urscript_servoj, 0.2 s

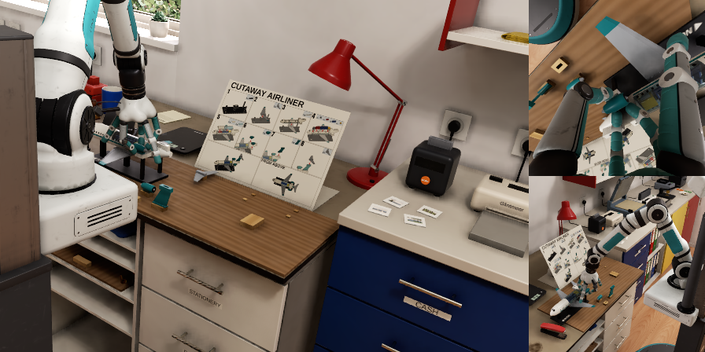R joints -34 26 113 -10 33 38, 503 276 119, 17 0 -98, 98 8 17, 29, tips 0 -23 146, 101 -32 140, 13 19 146, -13 18 146, -96 -31 142. Torso joints 620. Base. Camera -449 -786 661, 77 51 -39, 60 -79 13
servoj([-0.6021, 0.4523, 1.9749, -0.1767, 0.5747, 0.6645])
rq_move(208)
set_thumb([0.000, -0.023, 0.146])
set_index([0.101, -0.032, 0.140])
set_middle([0.013, 0.019, 0.146])
set_ring([-0.013, 0.018, 0.146])
set_little([-0.096, -0.031, 0.142])
set_torso([0.620])
set_base([0.000, 0.000, 0.0000])

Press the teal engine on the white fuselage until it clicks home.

servoj([-0.6001, 0.4395, 1.9726, -0.1724, 0.5890, 0.6574])
rq_move(207)
set_index([0.110, -0.036, 0.132])
set_middle([0.013, 0.019, 0.147])
set_ring([-0.013, 0.019, 0.147])
set_little([-0.111, -0.036, 0.131])
